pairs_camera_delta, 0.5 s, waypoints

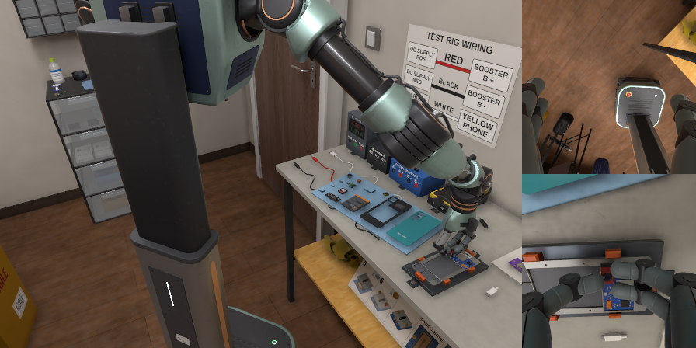R 504 205 1011, 6 84 54, 90 -28 33, 6, tips 0 -13 130, 12 10 131, -12 10 131. L -202 -310 1487, 6 84 53, 89 19 -41, 126, tips 0 75 145, 12 -74 147, -12 -74 147. Base. Camera 775, -6 -84 -54

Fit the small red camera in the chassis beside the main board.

R: position x=+1 y=+3 z=+1 rotation rx=-0.2 ry=+0.1 rz=-0.1 grip=-6 thumb thumb_x=+0 thumb_y=+3 thumb_z=-1 index index_x=+0 index_y=-4 index_z=-2 middle middle_x=+0 middle_y=-3 middle_z=-1 | L: position x=+0 y=+0 z=+0 rotation rx=+0.0 ry=+0.0 rz=-0.1 | base forward=+0 left=+0 turn_left=+0.0
